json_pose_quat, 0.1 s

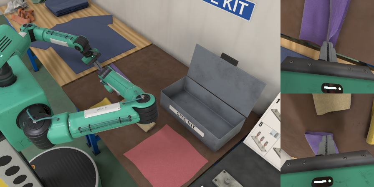R 559 -44 34, 41 15 -90, -91 9 -41, 3. L 571 210 38, 33 -20 -92, -94 -6 -33, 3. Base. Camera 48 -903 1012, 42 56 -71, 78 -62 -2
{"right": {"position": [0.559, -0.044, 0.034], "rotation": [0.207, -0.670, 0.708, -0.090], "gripper": 0.003}, "left": {"position": [0.571, 0.210, 0.038], "rotation": [0.043, -0.701, 0.685, -0.193], "gripper": 0.003}, "base": [0.000, 0.000, 0.000]}

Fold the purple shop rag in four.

{"right": {"position": [0.557, -0.044, 0.025], "rotation": [0.214, -0.669, 0.706, -0.097], "gripper": 0.006}, "left": {"position": [0.568, 0.210, 0.029], "rotation": [0.051, -0.699, 0.686, -0.196], "gripper": 0.006}}
